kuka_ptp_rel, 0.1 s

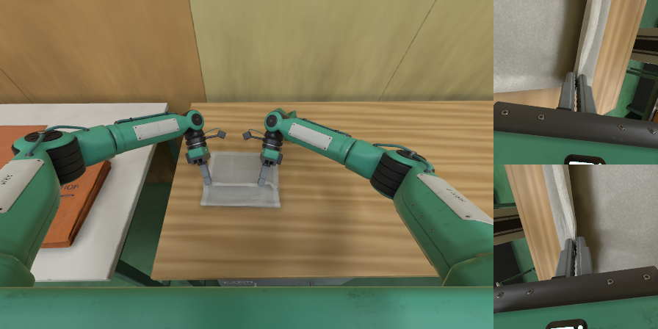R joints 61 17 -79 63 106 -98 -39, 544 -50 842, -66 26 -70, 73 0 -69, 4. L joints 70 26 -97 65 120 -92 -48, 550 134 842, -67 -26 -70, -72 -1 69, 4. Torso joints 692. Base. Head 0 52. Camera 133 0 1475, 61 0 -79, 0 -100 0

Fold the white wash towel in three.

R: PTP_REL {A1 -0.09, A2 -0.65, A3 0.01, A4 -1.56, A5 0.07, A6 -0.36, A7 -0.84}
R: GRIP(0.0)
L: PTP_REL {A1 -0.32, A2 -0.61, A3 0.06, A4 -1.46, A5 0.24, A6 -0.70, A7 -0.66}
L: GRIP(4.0)
